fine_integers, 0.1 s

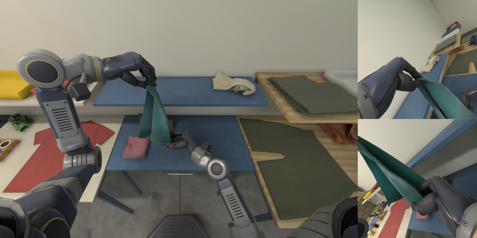R 422 55 1087, 10 98 -17, 99 -10 0, 15, tips 16 30 124, 21 59 126, 4 61 125, -12 61 121, -28 63 109. L 471 87 1332, 32 -48 -82, -45 68 -57, 0, tips 16 -39 125, 22 -51 126, 8 -52 126, -13 -47 121, -28 -49 110. Base. Head 0 48. Camera 112 0 1566, 67 0 -75, 0 -100 0
42220,5542,108661,-14145,-12814,-11914,1531,1555,2964,12430,2126,5880,12582,418,6109,12529,-1243,6144,12146,-2784,6254,10904,47141,8723,133154,-8218,27184,-8558,0,1568,-3936,12512,2181,-5068,12580,761,-5189,12577,-1268,-4691,12118,-2781,-4950,10966,0,0,0,-15,8391

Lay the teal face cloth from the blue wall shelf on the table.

42386,5413,108748,-14182,-12773,-11857,706,1455,3361,12430,2126,5233,12582,418,5611,12529,-1243,5645,12146,-2784,5756,10904,47151,8715,133160,-8217,27188,-8558,0,2009,-8084,10174,1847,-2650,11401,530,-3992,11918,-1264,-4752,12204,-2773,-4947,10966,-5,-6,-2,-30,8408
